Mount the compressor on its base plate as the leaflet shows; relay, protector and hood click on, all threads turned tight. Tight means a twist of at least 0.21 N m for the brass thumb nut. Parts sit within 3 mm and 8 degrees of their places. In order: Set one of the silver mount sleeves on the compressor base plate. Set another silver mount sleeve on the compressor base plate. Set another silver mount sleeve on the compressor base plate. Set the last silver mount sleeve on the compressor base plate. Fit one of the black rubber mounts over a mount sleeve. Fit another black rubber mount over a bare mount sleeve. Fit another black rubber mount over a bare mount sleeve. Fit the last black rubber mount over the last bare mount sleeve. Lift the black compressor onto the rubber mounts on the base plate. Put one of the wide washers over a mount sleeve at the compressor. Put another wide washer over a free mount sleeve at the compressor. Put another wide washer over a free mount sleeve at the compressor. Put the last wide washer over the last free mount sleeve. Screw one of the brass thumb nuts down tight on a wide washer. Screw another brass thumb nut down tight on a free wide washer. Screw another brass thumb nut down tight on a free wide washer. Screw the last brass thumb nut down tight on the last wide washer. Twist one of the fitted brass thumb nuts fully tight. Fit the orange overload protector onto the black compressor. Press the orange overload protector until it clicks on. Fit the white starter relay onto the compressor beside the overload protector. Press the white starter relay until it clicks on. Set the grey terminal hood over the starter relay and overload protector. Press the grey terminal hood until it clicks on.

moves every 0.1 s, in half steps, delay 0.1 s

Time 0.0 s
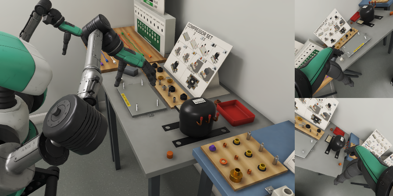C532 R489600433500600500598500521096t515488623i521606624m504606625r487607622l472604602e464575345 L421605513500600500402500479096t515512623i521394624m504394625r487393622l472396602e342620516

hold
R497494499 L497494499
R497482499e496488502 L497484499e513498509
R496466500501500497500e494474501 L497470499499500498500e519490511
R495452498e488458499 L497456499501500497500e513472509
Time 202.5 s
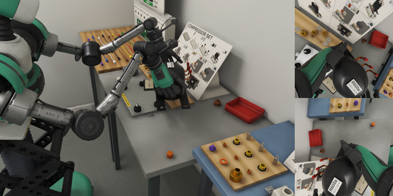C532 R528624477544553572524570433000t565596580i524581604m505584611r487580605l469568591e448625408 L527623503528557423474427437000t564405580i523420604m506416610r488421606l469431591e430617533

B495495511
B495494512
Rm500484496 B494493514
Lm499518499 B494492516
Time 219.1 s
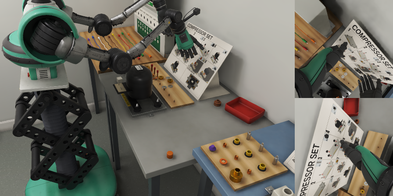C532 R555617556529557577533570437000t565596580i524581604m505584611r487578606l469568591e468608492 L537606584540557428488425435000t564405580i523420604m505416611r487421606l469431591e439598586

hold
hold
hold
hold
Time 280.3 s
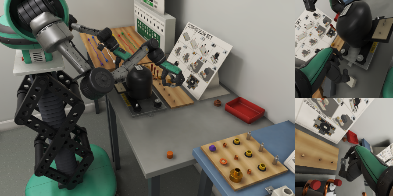C532 R527645496501598480600499502010t518531606i517568607m506544567r490542559l479540554e455604434 L470650546500600500403500524020t517477607i517429608m507456574r490460566l479461559e383602610

R413520435499482503500i500498499m500501499l500501500
R403528455501486502500t500502500i500498500m500501498r499500499l500501499
R397534474501490502500t500502501i500497501m500500507r500498506l500499505
R404534490500492500500i500497501
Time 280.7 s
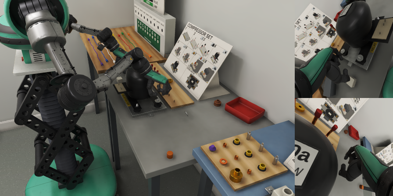C532 R510649482503598480599500515007t518533605i518565606m506544566r490542559l478541554e443599412 L470650546500600500403500524020t517477607i517429608m507456574r490460566l479461559e383602610

R424528499i501496501
R453518500498498501500t500502500i501496500r500500502
R479510499499498503500i501495500
Rt500502500i500495500
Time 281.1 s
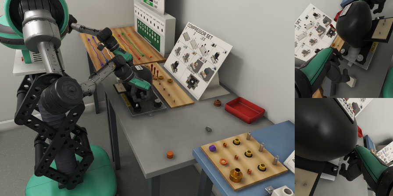C532 R494655481505598479598499519003t518535606i518561608m506544574r490540566l478539559e436598406 L470650546500600500403500524020t517477607i517429608m507456574r490460566l479461559e383602610

R500500500i500495500
Rt500502500i500495500
Ri501495500
Rt500502501i501496500
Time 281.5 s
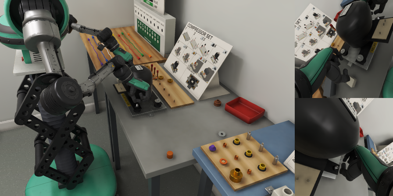C532 R494655481504598480598500519000t518537606i519555608m506544574r490540566l478539559e435597406 L470650546500600500403500524020t517477607i517429608m507456574r490460566l479461559e383602610

Rt500503501
Rt500501500i500501500
R500494500t500496500i499508500 L494500512
R500484500 L488500530
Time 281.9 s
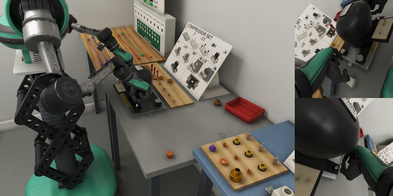C532 R494655481504598480598500519000t518539607i520552608m506544574r490540566l478539559e435597406 L470650546500600500403500524020t517477607i517429608m507456574r490460566l479461559e383602610

R500476500t500496500 L479500554
R500476500i499502500 L473500573
R498482501 L472500576
L476500560
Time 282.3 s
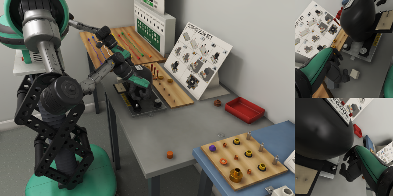C532 R494651481504598480598500519002t518534607i518560608m506544574r490540566l478539559e436596406 L467650556500600500403500524020t517477607i517429608m507456574r490460566l479461559e377596616

L487498537
L494500516
hold
hold
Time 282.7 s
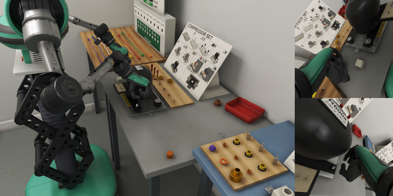C532 R493650481504598480598500519002t518534607i518560608m506544574r490540566l478539559e436596405 L463650565500600500403501524020t517477607i517429608m507456574r490460566l479461559e371590620

R500498500
B500496500
B500485500
B501471500
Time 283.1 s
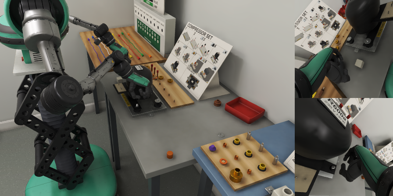C532 R494650480504598479598500519002t518534607i518560608m506544574r490540566l478539559e436596405 L463650565500600499403501524020t517477607i517429608m507456574r490460566l479461559e371590620

B501462500
B501459500
B500464500
B500476500
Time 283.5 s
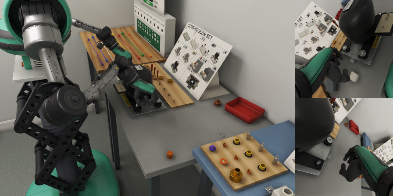C532 R500651465504598480598500519002t518534607i518560608m506544574r490540566l478539559e442596392 L470650549500600500403500524020t517477607i517429608m507456574r490460566l479461559e376590607

L495500509
hold
hold
hold
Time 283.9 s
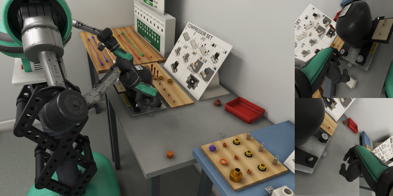C532 R501650462504598480598500519002t518534607i518560608m506544574r490540566l478539559e444596386 L471650546500600500403500524020t517477607i517429608m507456574r490460566l479461559e379590601

hold
hold
hold
hold
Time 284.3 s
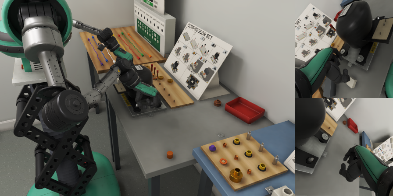C532 R501651461504598480598500519002t518534607i518560608m506544574r490540566l478539559e444596387 L471650546500600500403500524020t517477607i517429608m507456574r490460566l479461559e378590602

hold
hold
hold
Re488510503
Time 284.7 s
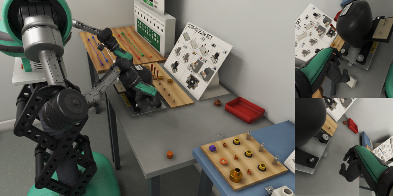C532 R501650462504598480598500519002t518534607i518560608m506544574r490540566l478539559e444596387 L471650546500600500403500524020t517477607i517429608m507456574r490460566l479461559e378590602

Re472524511
Re461534516
Re463530515
hold
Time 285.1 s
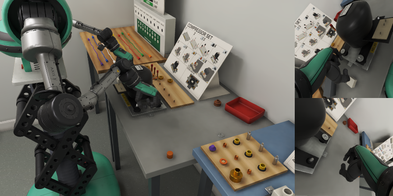C532 R501650462504598480598500520002t518534607i518560608m506544574r490540566l478539559e439600388 L471650546500600500403500524020t517477607i517429608m507456574r490460566l479461559e379590602

hold
hold
Re493506503
Re476520514
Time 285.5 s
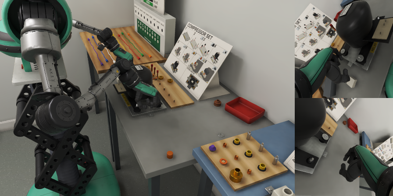C532 R501650462504598480598500520002t518534607i518560608m506544574r490540566l478539559e437602390 L471650546500600500403500524020t517477607i517429608m507456574r490460566l479461559e378590602

R500498500e457534525
Re448538534
Re446536539
R499500498e450532539
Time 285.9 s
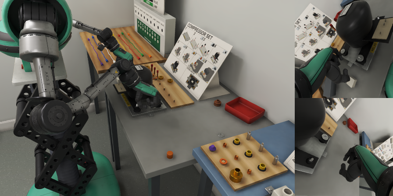C532 R501650462504598480598500520002t518534607i518560608m506544574r490540566l478539559e429608394 L471650546500600500403500524020t517477607i517429608m507456574r490460566l479461559e379590602

Re468520526
hold
hold
hold
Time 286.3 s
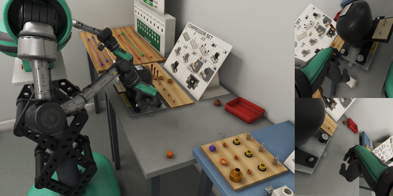C532 R501650462504598480598500520002t518534607i518560608m506544574r490540566l478539559e422612400 L471650546500600500403500524020t517477607i517429608m507456574r490460566l479461559e379590602

R522502494502506499500t500498500i500502500
R545502487504512498500t499492501i499508500
R573504481506518499500t499487500i499513499
R591504476506520499500t499488501
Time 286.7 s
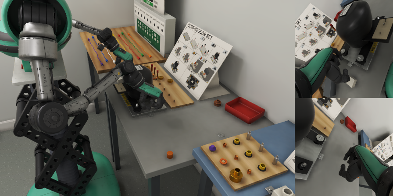C532 R507651460503598481599499514010t517529607i518565608m506544574r490540566l478539559e424613401 L471650546500600500403500524020t517477607i517429608m507456574r490460566l479461559e379590602

R601504474508522498500
R602504473508524498500t499498499i499502500
R602506473508526498500t500500499
R602506473508524498500t500500499
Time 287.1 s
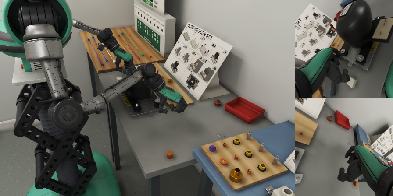C532 R528652455500599487600499498023t516520607i517573607m506544574r490540566l478539559e434615408 L471650546500600500403500524020t517477607i517429608m507456574r490460566l479461559e378590602

R604504472508524498500
R604504472507524497500
R604504472507526497500
R602506473507526497500
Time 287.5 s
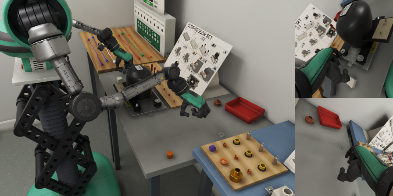C532 R549653450499600492598499480023t517520606i516573607m506544574r490540566l478539559e448614417 L471650546500600500403500524020t517477607i517429608m507456574r490460566l479461559e378590602

R602504473509524496500
R599504475507522497500
R583504478505520497500
R559502485504514498500
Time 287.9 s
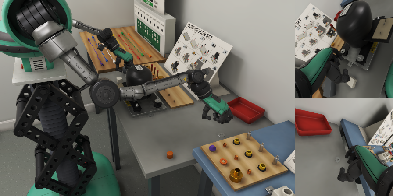C532 R570654445499600498593500464023t517520606i516573607m506544574r490540566l478539559e463607427 L471650546500600500403500524020t517477607i517429608m507456574r490460566l479461559e379590602

R531500490501508497500
R511498495
hold
hold
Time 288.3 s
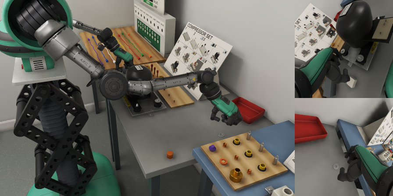C532 R576654443500600499591500459023t517520606i516573607m506544574r490540566l478539559e470602431 L471650546500600500403500524020t517477607i517429608m507456574r490460566l479461559e379590602

hold
hold
hold
R497518499
R497536499
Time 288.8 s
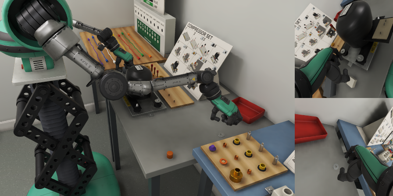C532 R576655443500600499591499459023t517520606i516573607m506544574r490540566l478539559e470602431 L471650546500600500403500524020t517477607i517429608m507456574r490460566l479461559e378590602

R497556499
R497562499
R497558499
R500544500502500499500
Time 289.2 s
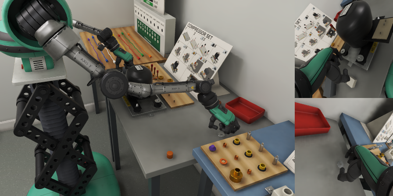C532 R575666443500600499591500459023t517520606i516573607m506544574r490540566l478539559e470602433 L471650546500600500403500524020t517477607i517429608m507456574r490460566l479461559e378590602

R500526500
R498514501
R498508501
hold
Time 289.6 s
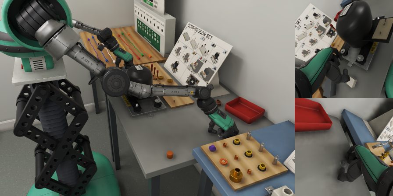C532 R575671443501600500591499459023t516520606i517573607m506544574r490540566l478539559e471601435 L471650546500600500403500524020t517477607i517429608m507456574r490460566l479461559e379590602

Ri500500501
Rt500503500i500498501
Rt501505500i501496501
R498508501
Ri501496501
Ri500496501
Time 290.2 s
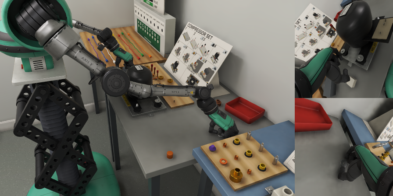C532 R575671443501600500591499459018t517524606i517570607m506544574r490540566l478539559e471601435 L471650546500600500403500524020t517477607i517429608m507456574r490460566l479461559e379590602

Rt501502501i500496501
Rt501502501i500496501
R497508499t500503501i500496501
Rt500504501i500496501
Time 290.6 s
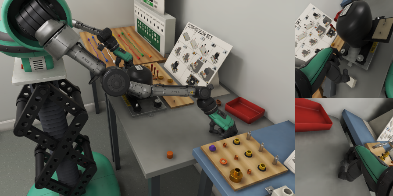C532 R575671443501600500591499459013t517526606i518565607m506544574r490540566l478539559e472601435 L471650546500600500403500524020t517477607i517429608m507456574r490460566l479461559e379590602

Rt500501500i500499500
R497510499t501503498i501497498m500500497r500500497l501500498
hold
Rm500500497r500500497l501500497
Rt500502499i500496499m500500497r500500497
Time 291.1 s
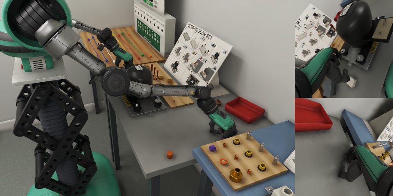C532 R575671443501600500591500459012t517527606i518565607m506544572r490540564l479539558e472601435 L471650546500600500403501524020t517477607i517429608m507456574r490460566l479461559e378590602

Rm500500497r500500497l500500498
Rm500500497r500500497l500500498
hold
Rm500500497r500501498l500501498
hold
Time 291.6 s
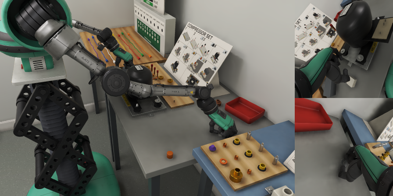C532 R575671443501600500591500459012t517527606i518566607m506544567r491540560l479540554e472601435 L471650546500600500403501524020t517477607i517429608m507456574r490460566l479461559e378590602

hold
Rm500501499r499501499l500501499
R499502498
R499494498
R499476498
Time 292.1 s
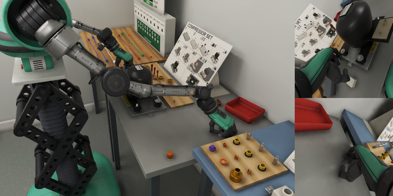C532 R575670443500600500591500459012t517528606i518565607m506545565r490541558l478541553e471601435 L471650546500600500403500524020t517477607i517429608m507456574r490460566l479461559e378590602

R496454500
R483432506500496500500t500503499i500495499r500501499
R467424514500492500500i500497500e467524463
R438446528500488500500t500503500i500498500e449536458
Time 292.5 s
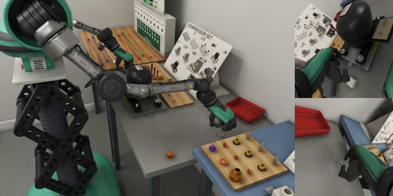C532 R573660444501600500592500461008t517530605i518561606m506545565r490542558l478541552e468603432 L471650546500600500403500524020t517477607i517429608m507456574r490460566l479461559e379590602

R413478540501482502500t500503501i500498501m500499510r500498509l501498507
R400498546499478503500t500504501i500497501
R427498533501484502500t500504501i500497501
Ri500496501
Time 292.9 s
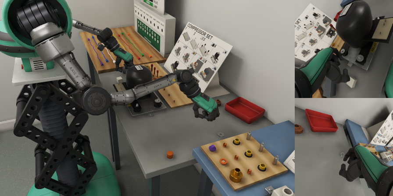C532 R555655452501600500596499473001t517534606i518558608m506544574r490540566l479539559e453613422 L471650546500600500403500524020t517477607i517429608m507456574r490460566l479461559e379590602

R495502503501498502500t500503500i500495500
Ri500495500
R500500500500500500500t500503500i500495500
R504498498t500498500i499506500
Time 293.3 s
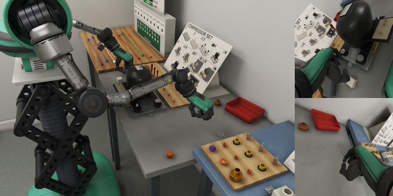C532 R554656452500600500597500474000t517537606i519553608m506544574r490540566l479539559e452613422 L471650546500600500403500524020t517477607i517429608m507456574r490460566l479461559e378590602

R516502492500504500500t500491500i498513499
R535508485500508500500t500486500i498518499
R550512480500510500500t499486500i498515500
R558514477500512500500
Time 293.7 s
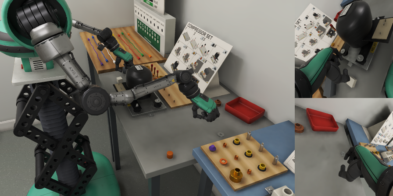C532 R559657450500600500595500470014t517527606i517567607m506544575r490540566l479539559e455612424 L471650546500600500403500524020t517477607i517429608m507456574r490460566l479461559e378590602

R559514476500512500500
R557514475500512500500
R551512478499510498500
R544510481499508498500
